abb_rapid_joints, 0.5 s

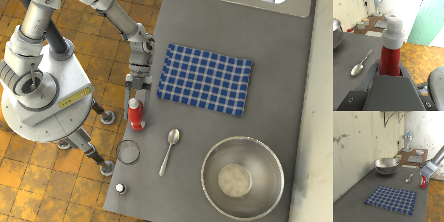R joints -103 36 -33 125 -43 59 146, 280 241 115, 67 -54 -50, -63 -78 0, 50. Torso joints 339. Camera 596 167 1174, -25 16 -96, 52 85 0
MoveAbsJ [-103.2,35.9,-32.5,124.7,-43.2,59.1,145.6], vmax, fine, tool0;
g_MoveTo 50.1;
Set_torso [339.1];

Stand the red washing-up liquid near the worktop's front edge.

MoveAbsJ [-102.9,36.4,-32.4,124.6,-43.1,58.6,145.8], vmax, fine, tool0;
g_MoveTo 37.5;
